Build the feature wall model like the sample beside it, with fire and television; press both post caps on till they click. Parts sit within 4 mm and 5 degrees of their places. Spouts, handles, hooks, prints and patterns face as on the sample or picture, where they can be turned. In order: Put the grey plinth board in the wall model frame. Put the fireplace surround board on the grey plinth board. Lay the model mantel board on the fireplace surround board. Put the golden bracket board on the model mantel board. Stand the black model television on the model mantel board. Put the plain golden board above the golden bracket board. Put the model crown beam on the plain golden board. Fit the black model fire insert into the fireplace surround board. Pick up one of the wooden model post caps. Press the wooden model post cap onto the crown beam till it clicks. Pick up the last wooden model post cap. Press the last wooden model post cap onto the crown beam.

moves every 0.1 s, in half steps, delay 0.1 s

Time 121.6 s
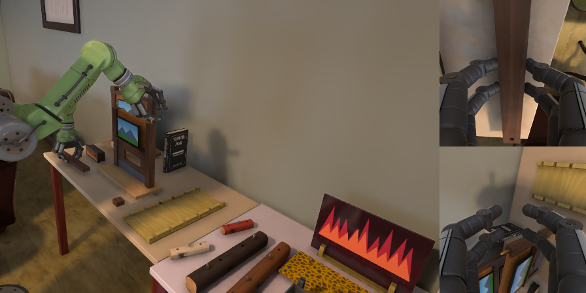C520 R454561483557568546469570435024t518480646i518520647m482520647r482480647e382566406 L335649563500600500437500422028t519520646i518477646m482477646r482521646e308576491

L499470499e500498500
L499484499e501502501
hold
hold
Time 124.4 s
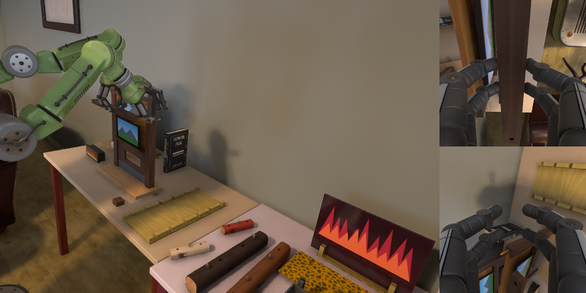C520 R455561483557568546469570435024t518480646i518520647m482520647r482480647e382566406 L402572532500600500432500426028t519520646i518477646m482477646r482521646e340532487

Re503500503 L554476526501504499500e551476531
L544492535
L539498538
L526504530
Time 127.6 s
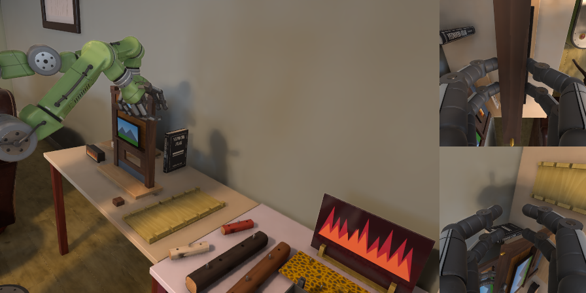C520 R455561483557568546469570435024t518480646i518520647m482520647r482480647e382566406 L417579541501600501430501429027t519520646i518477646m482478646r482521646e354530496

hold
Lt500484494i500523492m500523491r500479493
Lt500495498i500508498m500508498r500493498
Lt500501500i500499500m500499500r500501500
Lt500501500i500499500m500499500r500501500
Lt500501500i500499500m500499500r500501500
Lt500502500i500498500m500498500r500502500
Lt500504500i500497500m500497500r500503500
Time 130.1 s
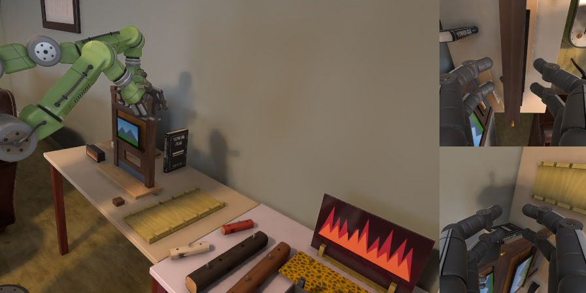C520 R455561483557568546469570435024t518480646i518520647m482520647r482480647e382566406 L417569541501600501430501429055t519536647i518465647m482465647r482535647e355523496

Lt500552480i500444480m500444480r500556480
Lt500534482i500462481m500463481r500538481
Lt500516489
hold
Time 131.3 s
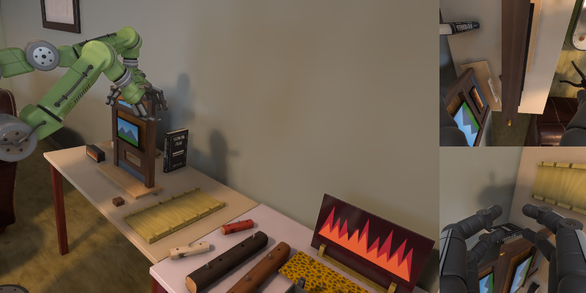C520 R455561483557568546469570435024t518480646i518520647m482520647r482480647e382566406 L414571543504600503435505424126t519596631i518406633m482406634r482595633e352528496

L453526528512468486500t500500501i500501501m500501500r500499501
L453528528510466485500t500493504i500511505m500510505r500489505
L453528528510466485500t500500501i500496497m500496497r500504497
L454528530510468482500i500496497
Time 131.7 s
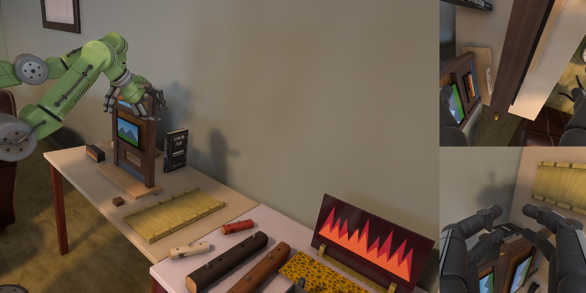C520 R455561483557568546469570435024t518480646i518520647m482520647r482480647e382566406 L406576550512598513455517412126t519592634i518412637m482412637r482588637e342540494

L452528531510468482500
L451528530509468480500
L453530528509470480500
L451532527508470479500
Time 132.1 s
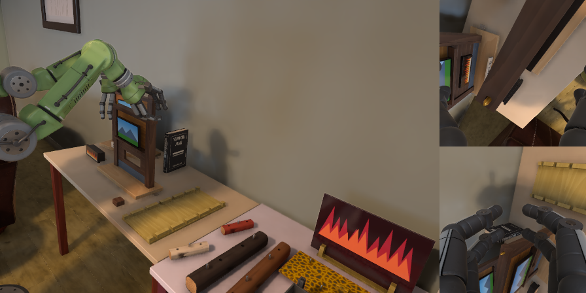C520 R455561483557568546469570435024t518480646i518520647m482520647r482480647e382566406 L395583558523594525484529406126t519592635i518408635m482409635r482592634e330555490

L451534524508470476500
L451538521509472475500
L450544520509474475500
L449548518508476473500
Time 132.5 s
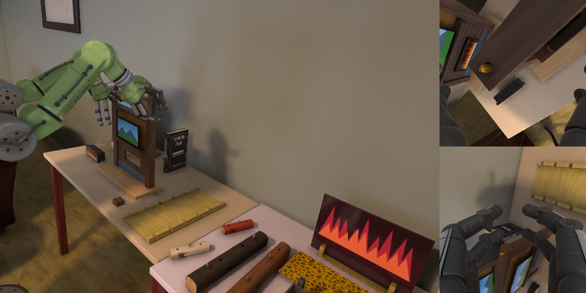C520 R455561483557568546469570435024t518480646i518520647m482520647r482480647e382566406 L386590563531588535507534406126t519592635i518408635m482409635r482592634e321563486

L449552516508476471500
L447554511509478469500
L447556508509480469500
L447560506509482466500
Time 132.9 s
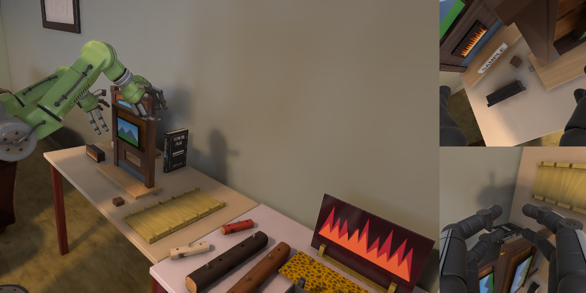C520 R455561483557568546469570435024t518480646i518520647m482520647r482480647e382566406 L376601567542578546531535412126t519592635i518408635m482409635r482592634e309575477

L447564506509484466500
L446566504509484466500
L448566503508484465500
L448566503509486463500
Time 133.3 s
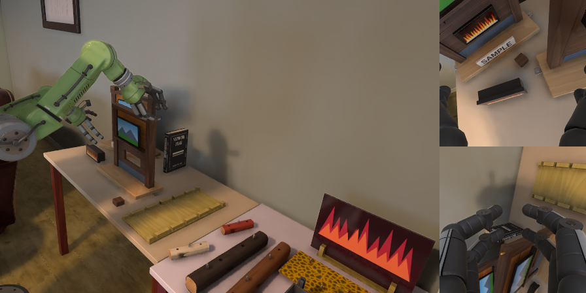C520 R455561483557568546469570435024t518480646i518520647m482520647r482480647e382566406 L363616570554562557552528420126t519592635i518408635m482409635r482592634e298585462

L448564503509488463500
L446566504507488463500
L446566504507490463500
L449564504507492463500
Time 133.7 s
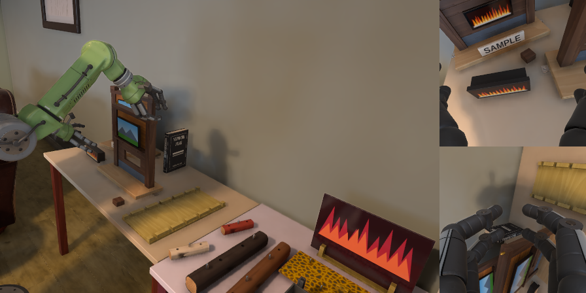C520 R455561483557568546469570435024t518480646i518520647m482520647r482480647e382566406 L354628571562545564564517425126t519592635i518408635m482409635r482592634e295590457

L453560506507492466500
L470554512506494472500
L487546518505496479500
L501530518502498487500
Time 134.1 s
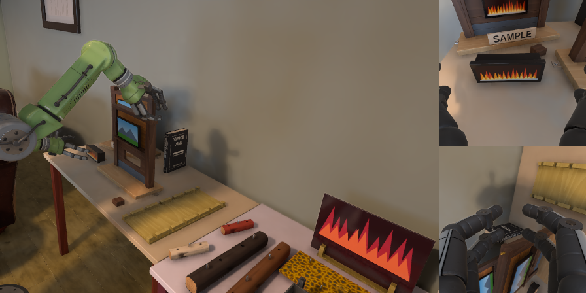C520 R454561483557568546469570435024t518480646i518520647m482520647r482480647e382566406 L344641573568527569570503429126t519592635i518408635m482409635r482592634e294595459

L509516516
hold
L503500500
hold
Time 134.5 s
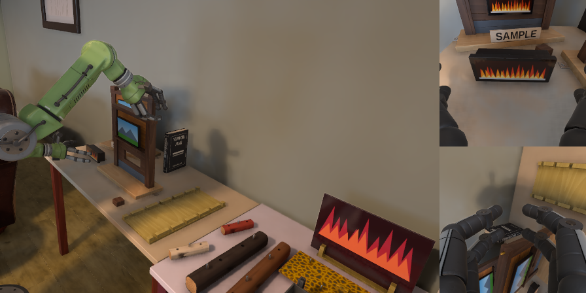C520 R455561483557568546469570435024t518480646i518520647m482520647r482480647e382566406 L345646577568523569571500430126t519592635i518408635m482409635r482592634e295595465

L500496500
L501498501t500495503i500503502m500502502r500497502
L507502507t500493505i500505504m500504504r500495504
L515506513501498499500
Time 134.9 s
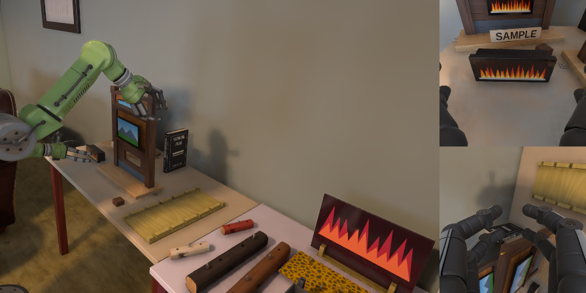C520 R454561483557568546469570435024t518480646i518520647m482520647r482480647e382566406 L346646577568523569571500430126t519590636i518409635m482409636r482591635e295595466

L521510519i500504503m500504503r500496503
L523512522t500498501i500504502m500505502r500496502
L521512522t500491504i500513506m500514506r500487506
L518512519t500498501i500502501m500503502r500498501e512484544
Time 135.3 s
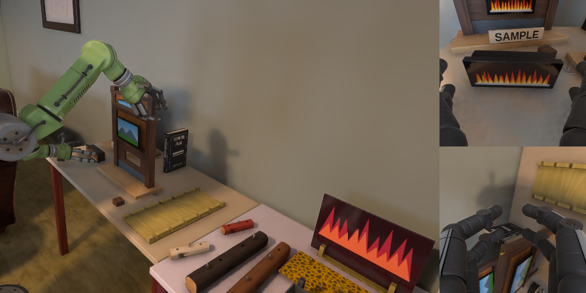C520 R455561483557568546469570435024t518480646i518520647m482520647r482480647e382566406 L350648581568522570572500430126t519585640i518414639m482414639r482586639e297594472

L515510516t500494502i500508504m500509504r500491504e510482540
L512508510t500505498i500494498m500493498r500506498e509488530
L507504504i500495498m500494497r500505498e505496514
Le503500506
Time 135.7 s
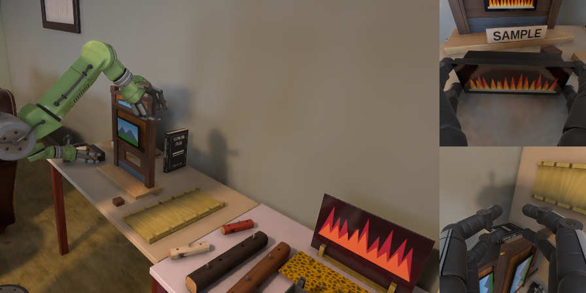C520 R454561483557568546469570435024t518480646i518520647m482520647r482480647e382565406 L353651584568522570572500430126t519580642i518420642m482421643r482579642e299591479

hold
hold
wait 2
L501496499
hold
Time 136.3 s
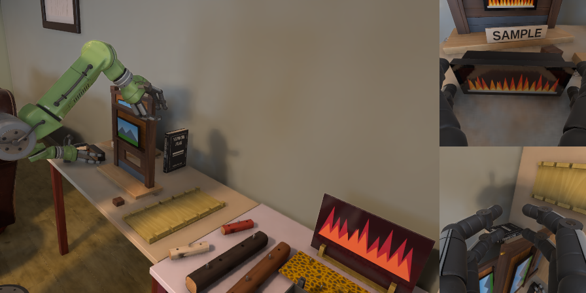C520 R454561483557568546469570435024t518480646i518520647m482520647r482480647e382565406 L354651585568522570572500430126t519585640i518415640m482415639r482585640e299591480

L501498499
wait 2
L497498497
L496498496501502499500t500495503i500503502m500502502r500498502
Lt500493504i500505503m500504503r500496503
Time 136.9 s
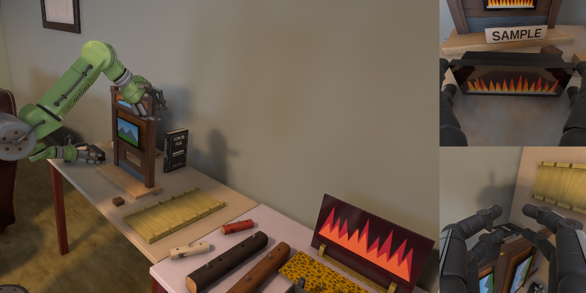C520 R454561483557568546469570435024t518480646i518520647m482520647r482480647e382565406 L354651585568522570572500430126t519585640i518415640m482415639r482585640e299591480

Li500505503m500505503r500495503
Lt500496502i500504503m500506504r500494504
Li500504502m500505503r500494503
Lt500503498i500505503m500505503r500494503
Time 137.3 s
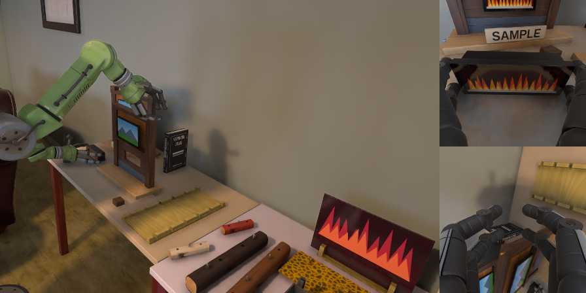C520 R454561483557568546469570435024t518480646i518520647m482520647r482480647e382565406 L353651584569521570571500430126t519579644i518419643m482419643r482581643e299591480

Li500500499m500506503r500494503
Lt500497501i500507503m500508503r500492503
Lt500487505i500520506m500521506r500479506
Lt500479507i500533509m500534508r500465508
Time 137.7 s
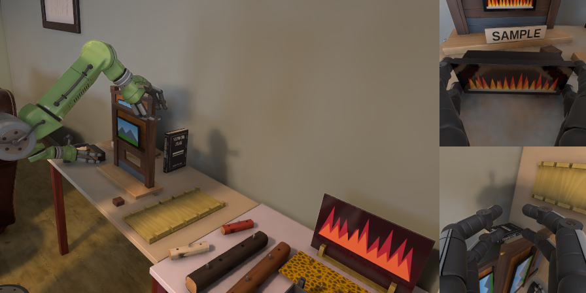C520 R454561483557568546469570435024t518480646i518520647m482520647r482480647e382565406 L353651584569521570571500430126t519580643i518421643m482422645r482578645e299591480

Lt500479506i500534508m500536507r500462508
Lm500536507
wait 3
L501490499
L501482499
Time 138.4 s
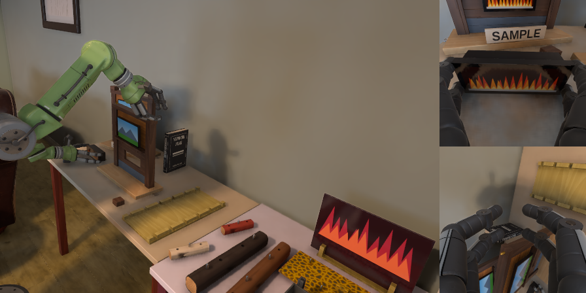C520 R454561483557568546469570435024t518480646i518520647m482520647r482480647e382565406 L353651584569521570571500430126t519577644i518424645m482425645r482577645e299591480

L500470500
L499466499
L499468499
L499476499
